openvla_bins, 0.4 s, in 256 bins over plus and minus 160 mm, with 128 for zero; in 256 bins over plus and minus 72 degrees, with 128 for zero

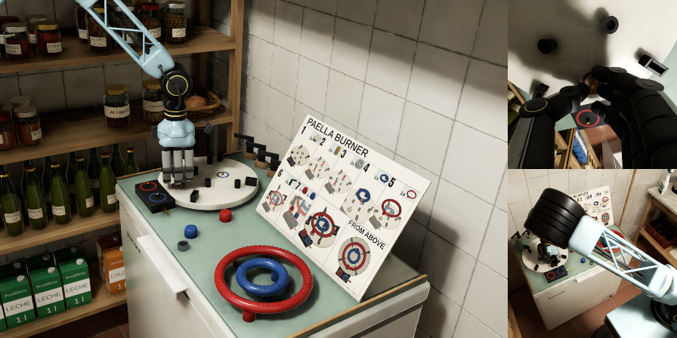R -218 16 1452, -5 88 46, 22 46 -86, 11, tips 0 -16 175, 30 7 176, 0 18 179, -30 9 176. Base. Camera 1623, 5 -89 -46

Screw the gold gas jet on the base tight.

128 128 128 124 187 159 0 128 130 127 128 127 128 128 127 128 128 127 128 128 128 128
